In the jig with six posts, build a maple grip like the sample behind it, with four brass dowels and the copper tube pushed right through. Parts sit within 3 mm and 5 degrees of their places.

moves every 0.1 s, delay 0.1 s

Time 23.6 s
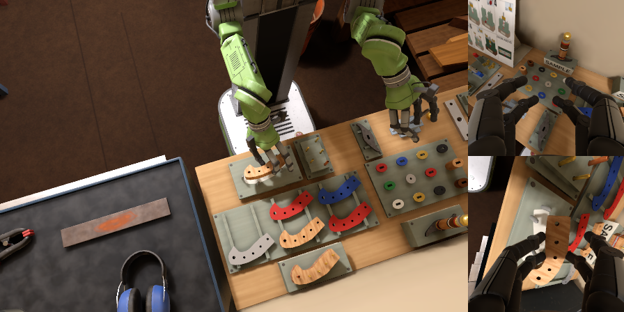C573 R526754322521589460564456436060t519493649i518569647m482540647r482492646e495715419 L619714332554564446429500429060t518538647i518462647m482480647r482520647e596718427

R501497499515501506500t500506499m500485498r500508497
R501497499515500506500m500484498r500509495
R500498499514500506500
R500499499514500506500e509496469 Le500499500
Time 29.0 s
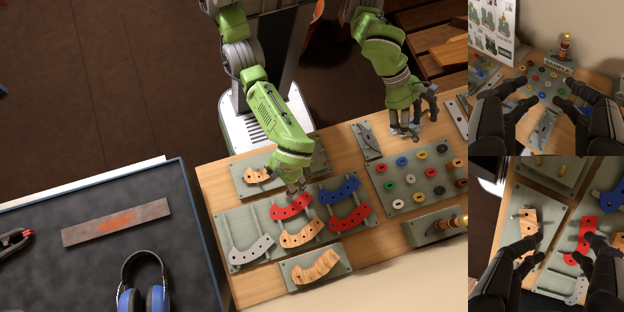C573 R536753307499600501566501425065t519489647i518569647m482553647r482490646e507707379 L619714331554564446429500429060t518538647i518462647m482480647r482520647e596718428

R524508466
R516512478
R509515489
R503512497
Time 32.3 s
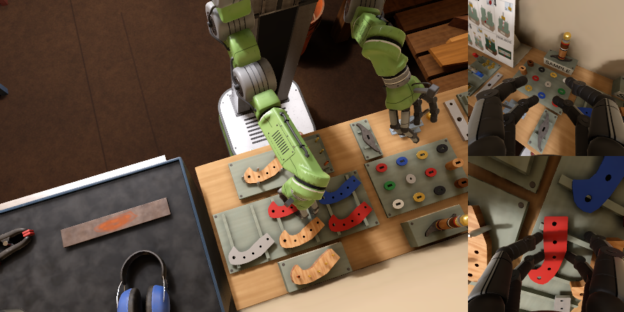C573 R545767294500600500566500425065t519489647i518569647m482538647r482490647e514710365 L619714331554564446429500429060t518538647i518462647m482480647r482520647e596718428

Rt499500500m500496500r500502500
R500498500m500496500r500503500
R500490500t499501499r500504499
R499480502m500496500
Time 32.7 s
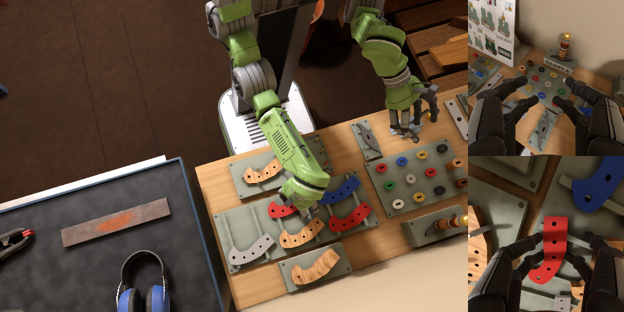C573 R545767294500600500566500425065t518488647i518569647m482537646r482490647e514709364 L619714331554564446429500429060t518538647i518462647m482480647r482520647e596718428

R493471510t500502499r500504498
R486469521
R477478534501500500500
R471491543
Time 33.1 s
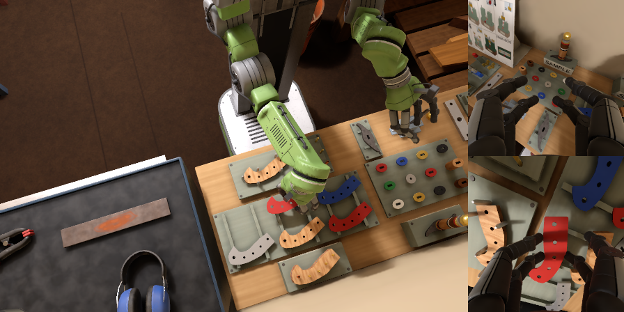C573 R541756299500600499566500425064t518489646i518569647m482538647r482491647e510706372 L619714331554564446429500429060t518538647i518462647m482480647r482520647e596718428

R468499547502500501500
R470501544
R477506533
R485510521502500501500
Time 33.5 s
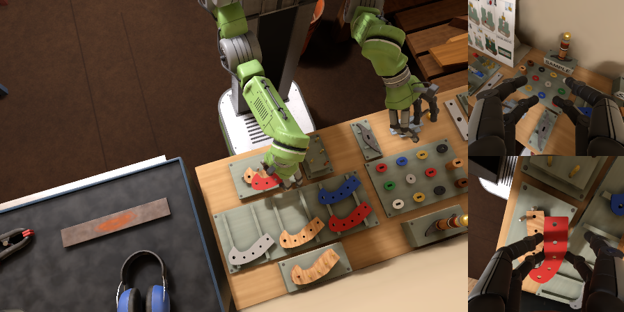C573 R529755317500600501566501425064t518489646i518569647m482538647r482491647e503707389 L619714332554564446429500429060t518538647i518462647m482480647r482520647e596718428

R493509511
hold
hold
hold
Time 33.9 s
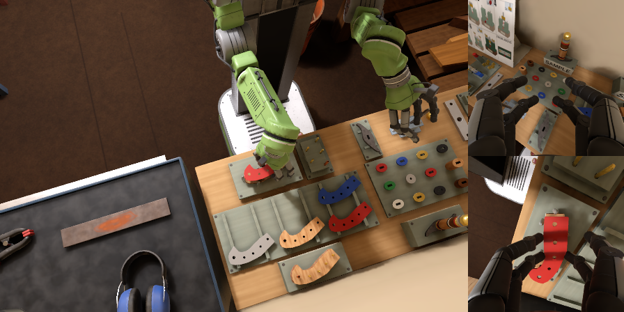C573 R527758321499600502566502425064t518489646i518569647m482538647r482491647e502708391 L619714331554564446429500429060t518538647i518462647m482480647r482520647e596718428

R500500501500499502500
R500502501500499504500
R500507501
R499511501
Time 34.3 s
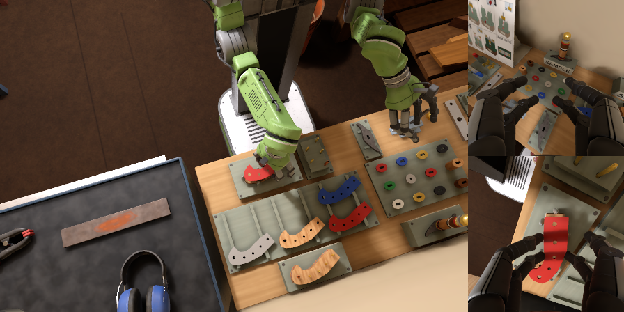C573 R527759321495600502567505426064t518489646i518569647m482538647r482491647e502708390 L619714331554564446429500429060t518538647i518462647m482480647r482520647e596718428

R499513501
R499513501
R500510501
R500506501
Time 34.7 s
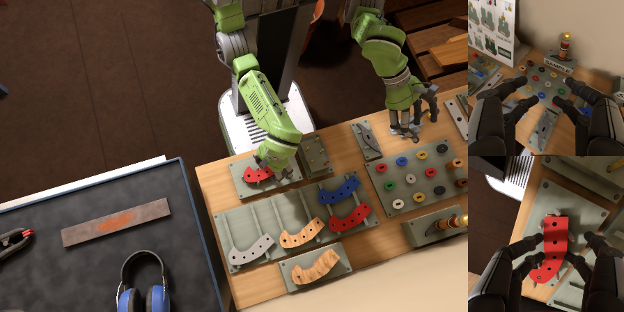C573 R527763321495600503567505426064t518489646i518569647m482538647r482491647e502710391 L619714331554564446429500429060t518538647i518462647m482480647r482520647e596718428

R501503501
R502501500
R502500500
hold
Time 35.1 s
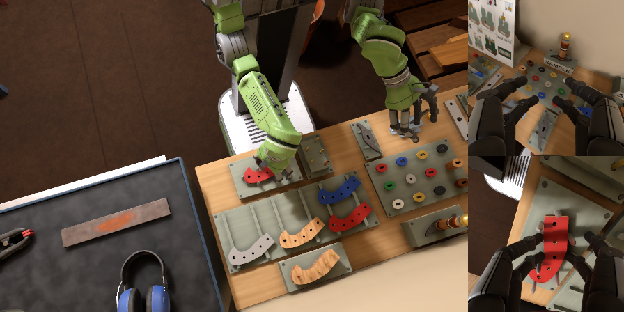C573 R527765321495600502567505426064t518489646i518569647m482538647r482491647e502710390 L619714331554564446429500429060t518538647i518462647m482480647r482520647e596718428

hold
Rt501499501m500508500r500499500
hold
Rt502498502m500508500
Rt500500501m500508500r500501500
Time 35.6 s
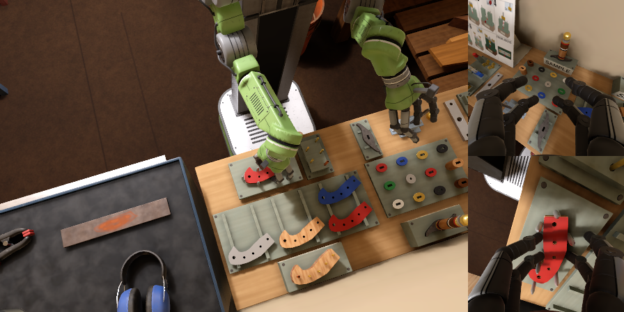C573 R527765321495600502567505426065t519488647i518569647m482543647r482489647e502710390 L619714331554564446429500429060t518538647i518462647m482480647r482520647e596718428

Rt500501499m500507500r500502499
Rt499501499r500503499
Rm500502500r500504499
Rt499501499r500504499
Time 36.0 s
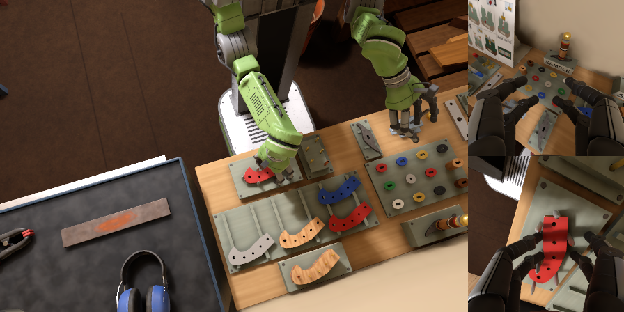C573 R527765321495600502567505426065t518489646i518569647m482551647r482491647e502711390 L619714331554564446429500429060t518538647i518462647m482480647r482520647e596718428

Rr500504499
Rr500504499
hold
Rt501500501
Rr500503498
R498498502
R497496503r500502498
R497487503499500499500
R498478501499501498500t499500499r500499500
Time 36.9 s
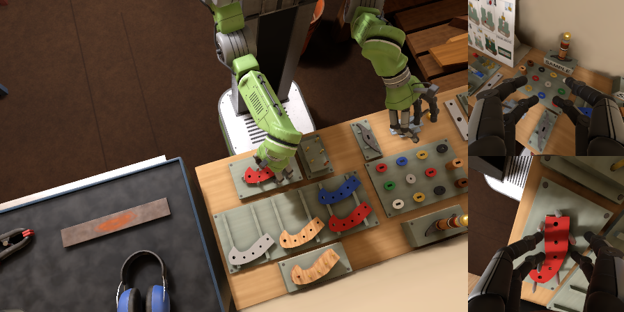C573 R526764321495600502567505426065t519489647i518569647m482551647r482492645e502710392 L619714331554564446429500429060t518538647i518462647m482480647r482520647e596718428

R498468494498501497500r500498501
R496467485499501496500m500501500
R493478469r500499501
R490493456500500499500r500499501
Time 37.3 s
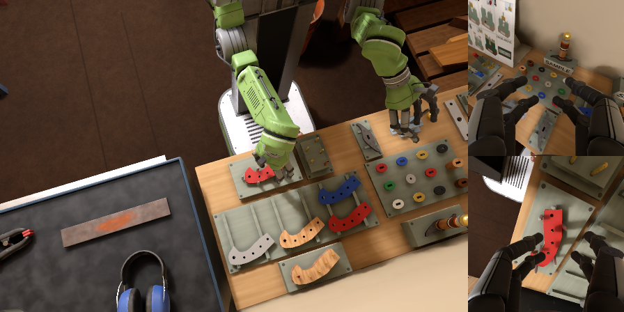C573 R525752317500600500566500425065t518489646i518569647m482552647r482491646e503705387 L619714332554564446429500429060t518538647i518462647m482480647r482520647e596718428

R488501448
R488503446
R488502446e505500452 Le500499500
R488502448
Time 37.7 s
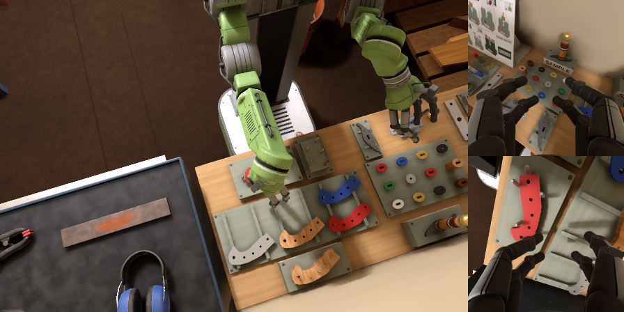C573 R520752296501600501566500425065t518489646i518569647m482552647r482490647e506704367 L619714331554564446429500430060t518538647i518462647m482480647r482520647e596717428

R488502448
R489502448
R489503450
R490506455
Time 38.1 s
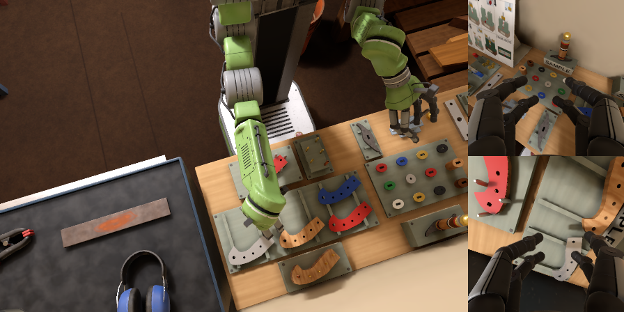C573 R515754274501600501566501425065t518489646i518569647m482552647r482490647e506700347 L619714331554564446429500430060t518538647i518462647m482480647r482520647e596717428

R493512468
R496515483
R498511495
hold
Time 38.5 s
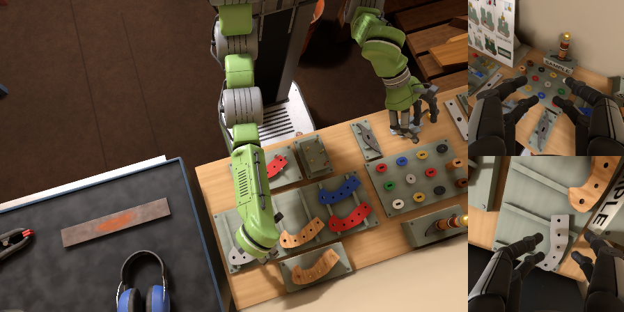C573 R513758263501600501566501425065t518489646i518569647m482552647r482490647e506698339 L619714331554564446429500429060t518538647i518462647m482480647r482520647e596717428

R501500502
hold
hold
hold
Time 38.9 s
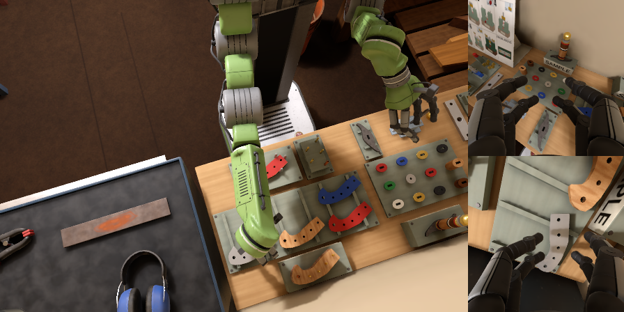C573 R513759263500600500566500425065t518489646i518569647m482552647r482490647e506699340 L619714332554564446429500429060t518538647i518462647m482480647r482520647e596717428

hold
R501500501
hold
hold
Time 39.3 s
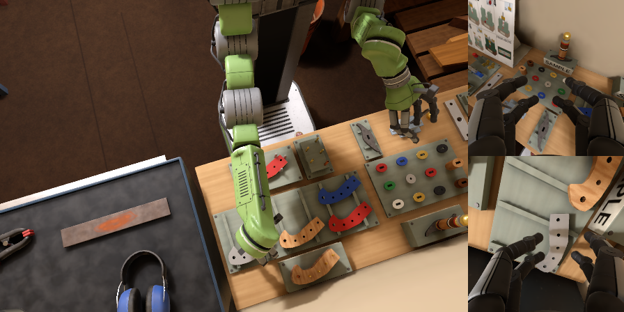C573 R513759263500600500566500425065t518489646i518569647m482552647r482490647e506699340 L619714331554564446429500429060t518538647i518462647m482480647r482520647e596717428

hold
R501508499
R502516498
R501519499
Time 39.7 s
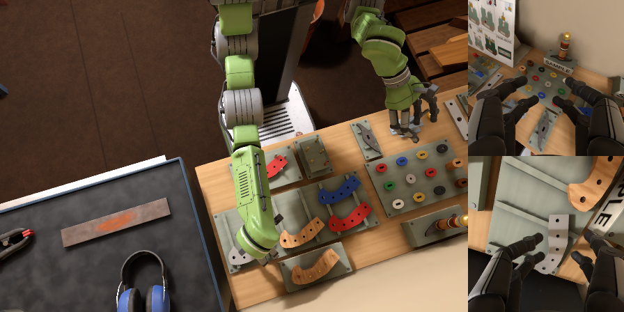C573 R513763262500600500566500425065t518489646i518569647m482552647r482490647e506700339 L619714331554564446429500429060t518538647i518462647m482480647r482520647e596717428

R501515500
R500509501
hold
hold
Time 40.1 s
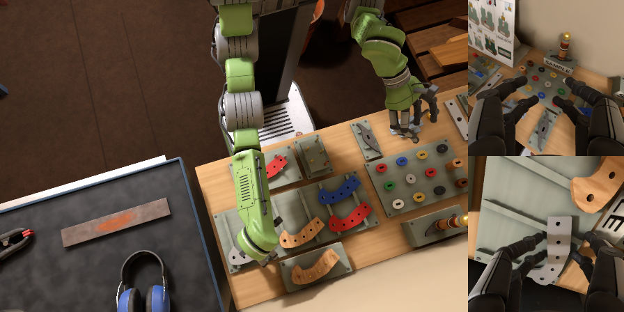C573 R514767262500600500566500425065t518489646i518569647m482552647r482490647e506701339 L619714331554564446429500429060t518538647i518462647m482480647r482520647e596717428

hold
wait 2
R500499502
hold
hold
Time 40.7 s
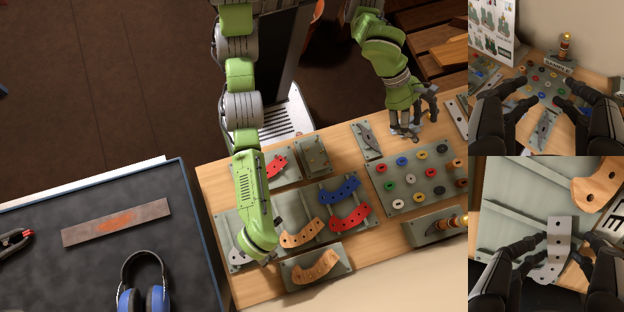C573 R513767262500600500566500425065t518489646i518569647m482552647r482490647e506701339 L619714331554564446429500429060t518538647i518462647m482480647r482520647e596717428

hold
Rm500483500
hold
hold
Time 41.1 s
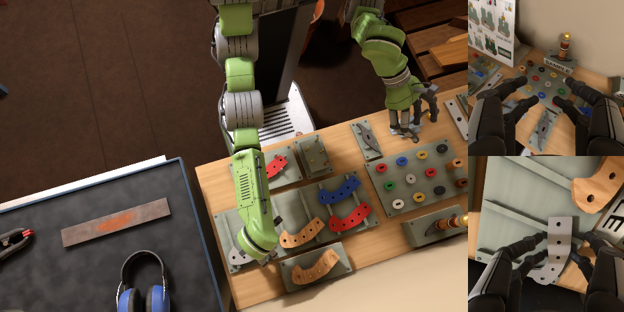C573 R514767262500600500566500425065t518489646i518569647m482545647r482490647e506701339 L619714331554564446429500429060t518538647i518462647m482480647r482520647e596717428

Rm500487498
Rt501500500m500485497
Rm500484497
Rt501502501m500484497r500503499
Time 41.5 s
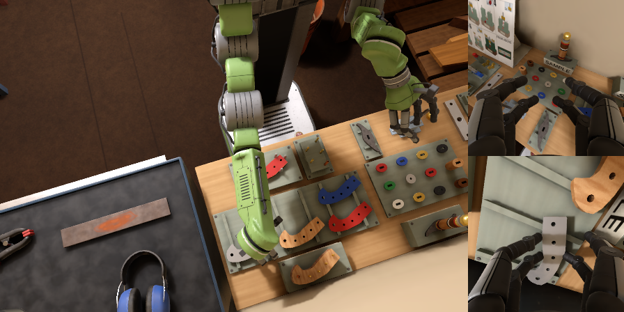C573 R514767262500600500566500425066t519487647i518569647m482535646r482488647e506701339 L619714331554564446429500429060t518538647i518462647m482480647r482520647e596717428

Rt501504500m500485497r500507498
Rt500506499r500510496
Rt499507498m500487498r500513496
Rt498508496m500488498r500515494
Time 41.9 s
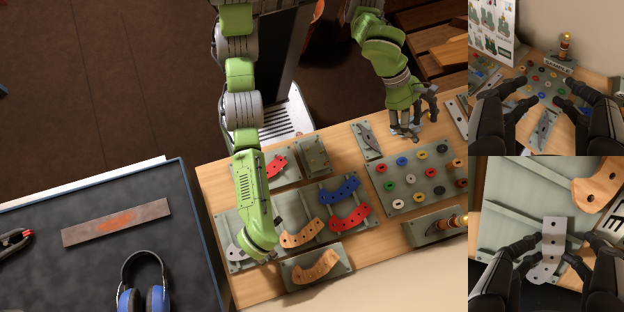C573 R513767262500600500566500425065t519488648i518569647m482534646r482488647e506701339 L619714331554564446429500429060t518538647i518462647m482480647r482520647e596717428

hold
R500498501
R500490501
R500481502
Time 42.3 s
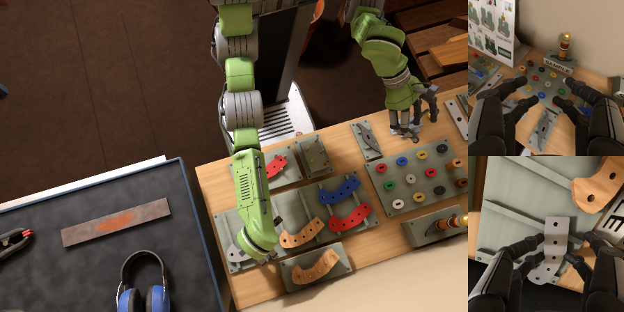C573 R513766262500600500566500425062t518491646i518569647m482537647r482491646e506701339 L619714331554564446429500429060t518538647i518462647m482480647r482520647e596717428

R502472508
R504469519500499500500
R507476533
R510488545500499500500e501513538
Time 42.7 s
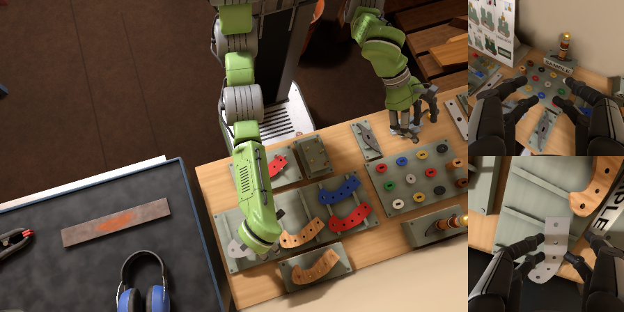C573 R515756268501600500567499426062t518492646i518569647m482537647r482491646e506700346 L619714331554564446429500429060t518538647i518462647m482480647r482520647e596717428

R511496552500499501500
R511498553500499500500
R512499553501498500500
R512500553
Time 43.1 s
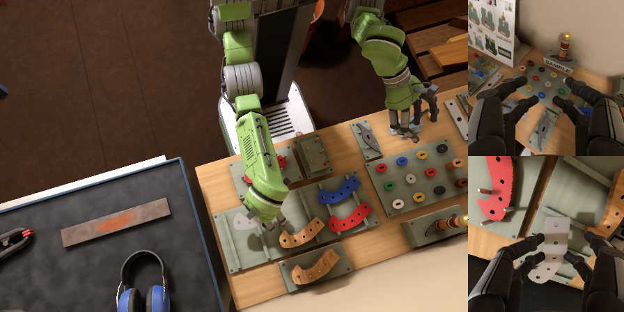C573 R520755289500600499568499427062t518492646i518569647m482537647r482491646e506706365 L619714331554564446429500429060t518538647i518462647m482480647r482520647e596717428

R512500552501499500500
R511500552501499500500
R511500550
R510501546501499500500e492503537 Le500499500
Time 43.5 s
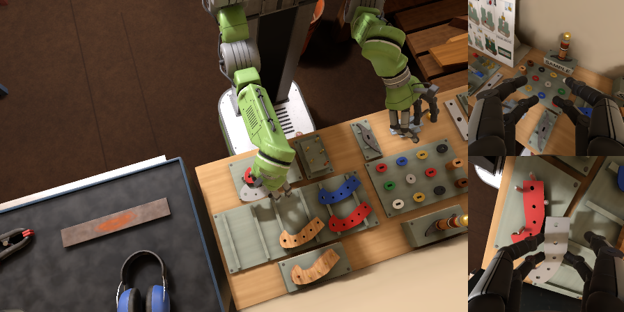C573 R525755310500600499569499428062t518492646i518569647m482537647r482491646e504707383 L619714331554564446429500429060t518538647i518462647m482480647r482520647e596717428

R507504535
R505507524501499500500
R503506512
hold
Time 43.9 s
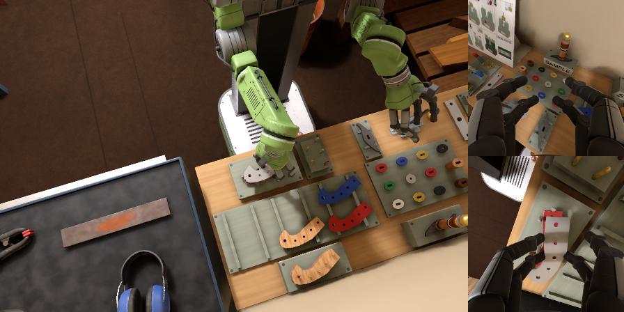C573 R527757320500600499570499429062t518492646i518569647m482537647r482491646e502708391 L619714331554564446429500429060t518538647i518462647m482480647r482520647e596717428

hold
hold
R499501503498501501500
R498503504496501502500
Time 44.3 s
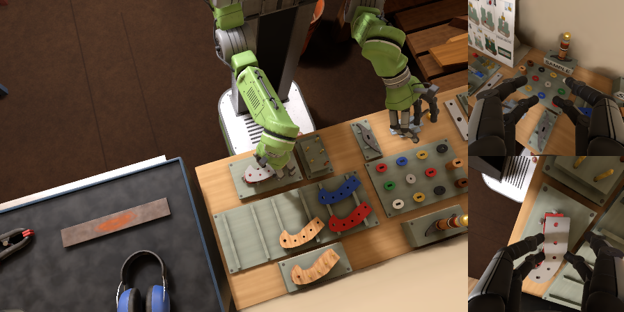C573 R527757320500600499570500428062t518492646i518569647m482537647r482491646e501708392 L619714331554564446429500429060t518538647i518462647m482480647r482520647e596717428

R498507504496501502500
R499509502498500501500
R500512501
R500511500
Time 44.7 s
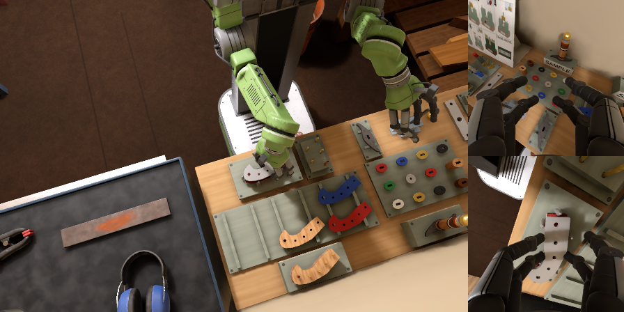C573 R526761321498600496569499428062t518492646i518569647m482537647r482491646e501710395 L619714331554564446429500429060t518538647i518462647m482480647r482520647e596717428

R500508500
R500505501
R501502501
R502500501
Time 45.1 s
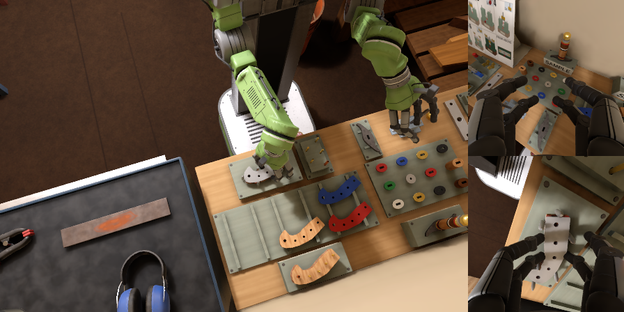C573 R527764321498600496569499428062t518492646i518569647m482537647r482491646e501712395 L619714331554564446429500429060t518538647i518462647m482480647r482520647e596717428

hold
R501499500
hold
hold
Rt501496501m500510500r500498500
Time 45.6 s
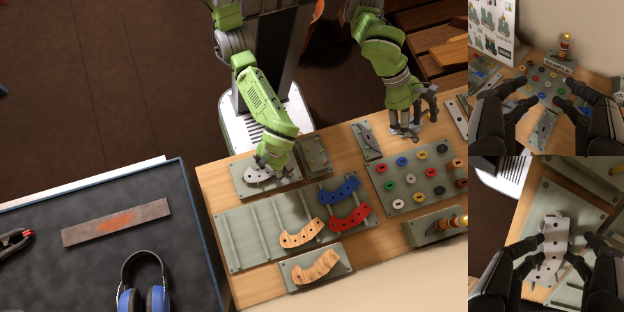C573 R527764321498600496569499428062t518491646i518569647m482537647r482491646e501712394 L619714331554564446429500429060t518538647i518462647m482480647r482520647e596717428

Rt502494502m500519499
Rt503492502m500519499r500497500
R500500501t501497501m500515499r500499500
Rt499502500m500503500r500501500
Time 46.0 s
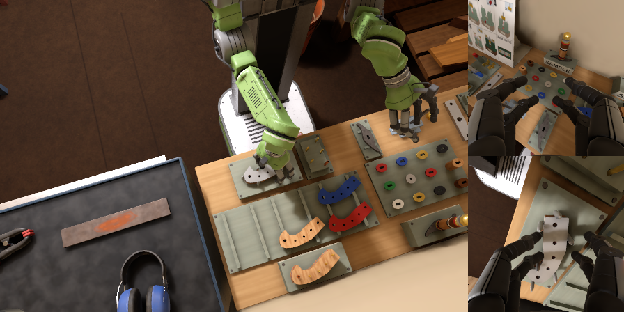C573 R527764321498600496569498428069t520484648i518569647m482556646r482488647e501712394 L619714331554564446429500429060t518538647i518462647m482480647r482520647e596717428

Rt498504499m500497501r500502500
Rm500495500
Rt500502499
hold
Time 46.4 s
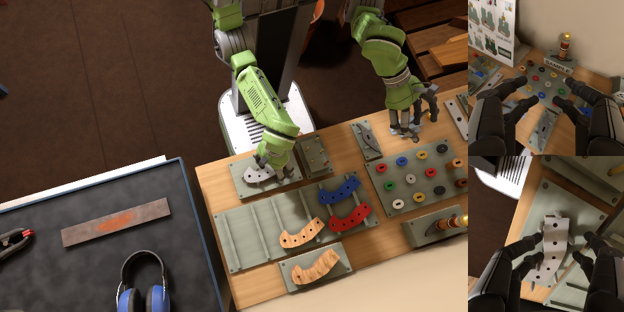C573 R527764321498600496569498428065t518488647i518569647m482553647r482489647e501712395 L619714331554564446429500429060t518538647i518462647m482480647r482520647e596717428

hold
R498499501
R496496503
R497488503501501499500
R500478501502502499500
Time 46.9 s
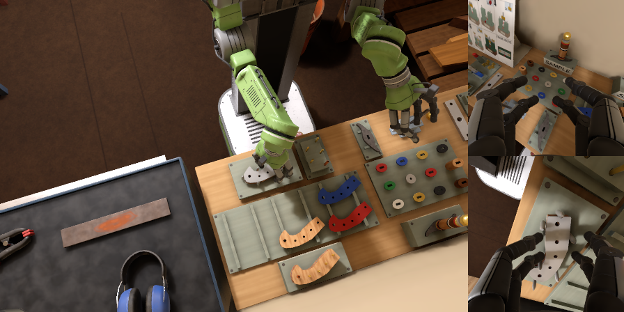C573 R526763322498600496569499428065t519489646i518569647m482552647r482490647e500712395 L619714331554564446429500429060t518538647i518462647m482480647r482520647e596717428

R507470496503503499500
R516469491503503499500
R529480483
R540493477
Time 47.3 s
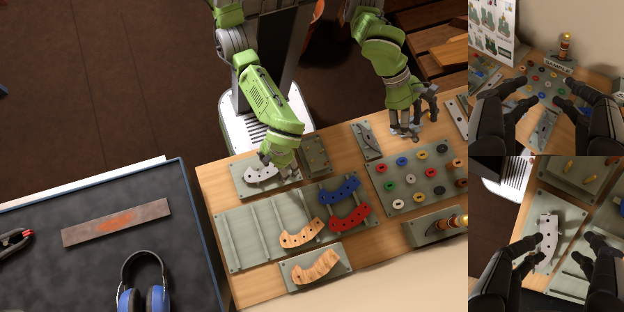C573 R532752318500600500566500425065t519489646i518569647m482552647r482490647e504705387 L619714332554564446429500429060t518538647i518462647m482480647r482520647e596717428

R546501474
R547502473500500499500
R547502474
R547502474
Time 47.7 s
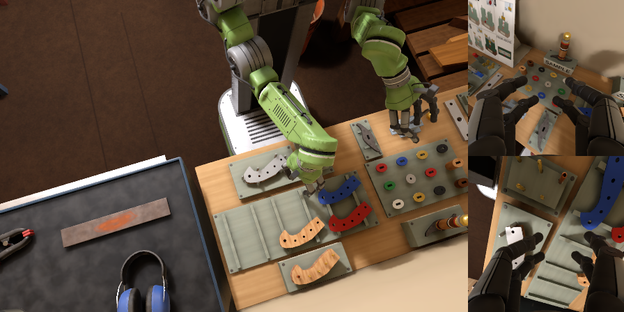C573 R551752307499600501566501425065t519489646i518569647m482552647r482490647e514702372 L619714331554564446429500429060t518538647i518462647m482480647r482520647e596717428

R547502474
R547502474
R547502473
R546502473
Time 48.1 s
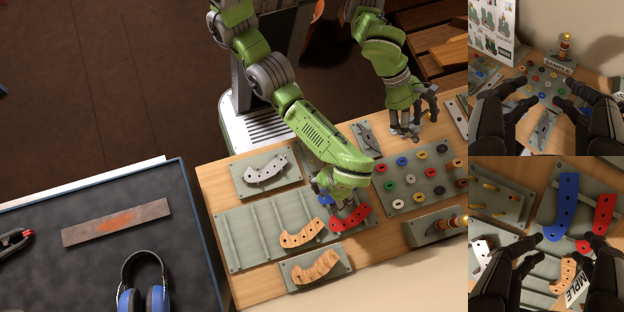C573 R568753297499600501566501425065t519489646i518569647m482552647r482490647e523699361 L619714331554564446429500429060t518538647i518462647m482480647r482520647e596717428

R544504475
R540506477
R528511484
R514515492
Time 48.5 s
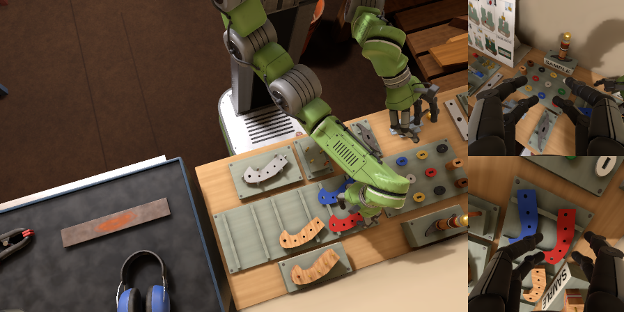C573 R586755286499600501566501425065t519489646i518569647m482552647r482490647e537692348 L619714331554564446429500429060t518538647i518462647m482480647r482520647e596717428

R504512498
R500505500
hold
hold
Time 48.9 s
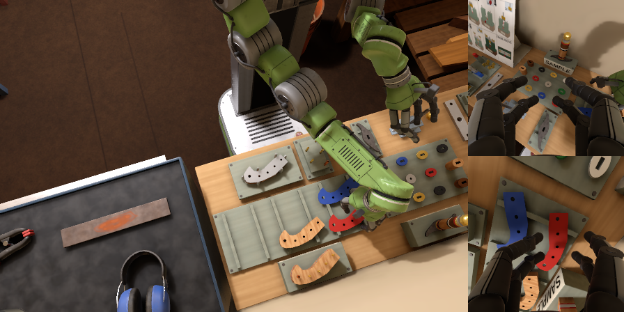C573 R588759285500600500566500425065t519489646i518569647m482552647r482490647e540692345 L619714331554564446429500429060t518538647i518462647m482480647r482520647e596717428

hold
hold
hold
R499499500
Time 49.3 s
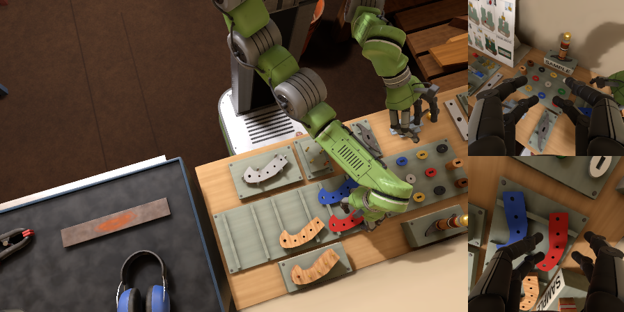C573 R588759285500600500566500425065t519489646i518569647m482552647r482490647e540692346 L619714331554564446429500429060t518538647i518462647m482480647r482520647e596717428

hold
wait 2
R501508501
R502516501
R501520501
